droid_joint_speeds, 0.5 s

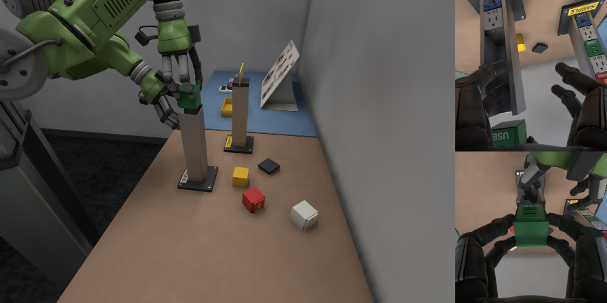R joints -15 -65 84 103 103 161 71, 312 -161 300, 10 -8 -99, 64 77 0, 38, tips 18 -27 146, 18 27 146, -18 27 146, -18 -27 146. L joints -60 -25 8 125 143 76 75, 326 -108 205, 55 -47 -69, 76 63 17, 64, tips 18 40 147, 18 -40 147, -18 -40 147, -18 40 147. Torso joints 833. Base. Camera 127 -647 492, 42 68 -60, 85 -52 -1

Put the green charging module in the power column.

[0.00, 0.04, -0.07, 0.03, 0.02, -0.02, 0.02, 0.82, 0.000, 0.000, 0.000, 0.000, 0.000, 0.000, 0.000, 0.000, 0.000, 0.000, 0.000, 0.000, 0.00, 0.00, 0.00, 0.00, 0.00, 0.00, 0.00, 0.49, 0.000, 0.000, 0.000, 0.000, 0.000, 0.000, 0.000, 0.000, 0.000, 0.000, 0.000, 0.000, 0.000, 0.000, 0.000, 0.000]
